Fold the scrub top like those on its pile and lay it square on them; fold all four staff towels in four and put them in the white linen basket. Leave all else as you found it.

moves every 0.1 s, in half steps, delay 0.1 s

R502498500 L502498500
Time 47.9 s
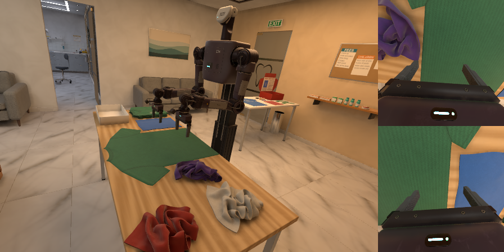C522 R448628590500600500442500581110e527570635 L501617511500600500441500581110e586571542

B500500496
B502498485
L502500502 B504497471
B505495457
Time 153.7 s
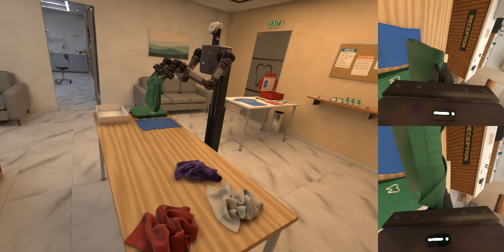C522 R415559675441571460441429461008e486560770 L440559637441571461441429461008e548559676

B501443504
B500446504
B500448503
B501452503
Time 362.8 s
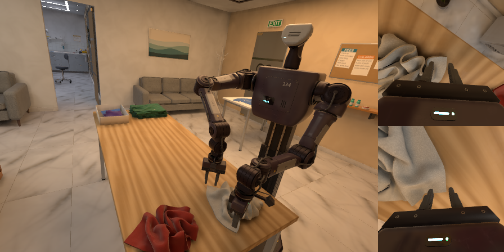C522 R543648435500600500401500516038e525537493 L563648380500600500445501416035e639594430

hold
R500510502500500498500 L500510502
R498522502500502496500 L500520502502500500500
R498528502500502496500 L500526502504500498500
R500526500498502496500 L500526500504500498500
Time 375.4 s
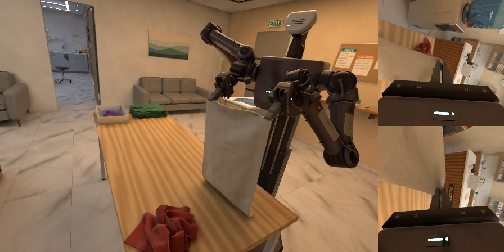C522 R528543440442561446455421458004e528469530 L572543393442562446455421458004e662576408

R504460502e498464498 L502462502e500460500
R504460502e498464498 L502460502e498462500
R502462502e498464496 L502462502e500462500
R502462502e498464496 L502462502e500460500
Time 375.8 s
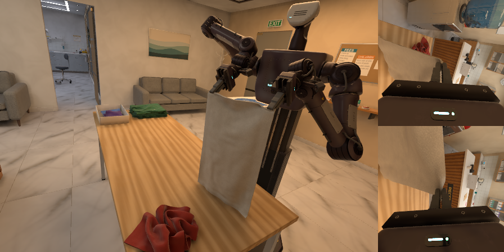C522 R528534440442561446455421458004e528460530 L572534393442562446455421458004e662567408

R502464502e498464496 L502464502e502462502
R502472502e497466492 L502472502e512462501
Re497482492 Le510476501
hold
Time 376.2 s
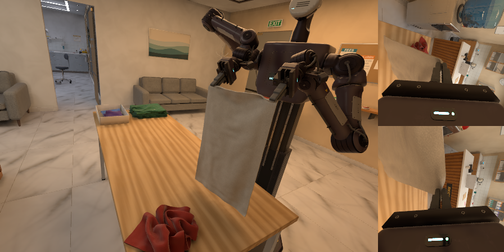C522 R528529440442561446455421458004e528454529 L572529393442562446455421458004e664561408

hold
hold
R502496502
hold
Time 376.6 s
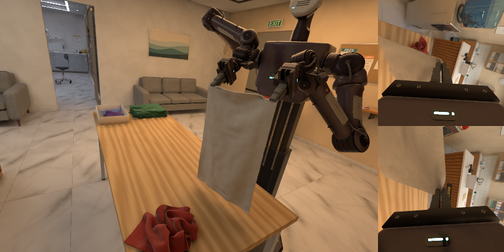C522 R528529440442561446455421458004e527454529 L572529393442562446455421458004e664560408

hold
hold
hold
hold
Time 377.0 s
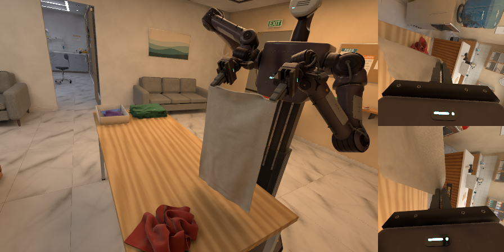C522 R528529440442561446455421458004e527454529 L572529393442562446455421458004e664560408

hold
hold
hold
hold
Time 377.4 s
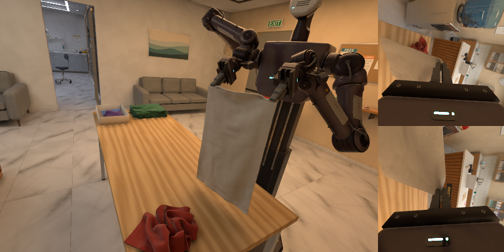C522 R528529440442561446455421458004e527454529 L572529393442562446455421458004e664560408

hold
hold
hold
hold
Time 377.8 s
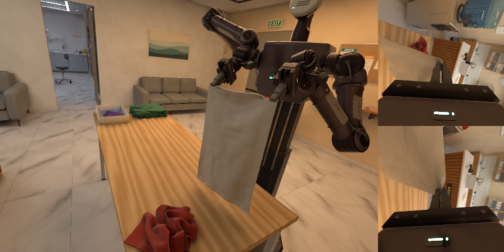C522 R528529440442561446455421458004e527454529 L572529393442562446455421458004e664560408

hold
hold
hold
hold
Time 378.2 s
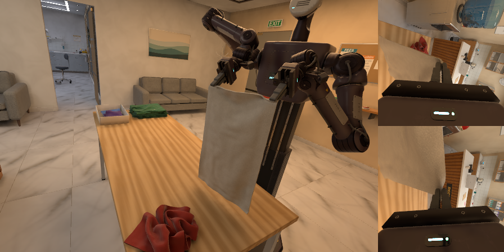C522 R528529440442561446455421458004e527454529 L572529393442562446455421458004e664560408

hold
hold
hold
hold
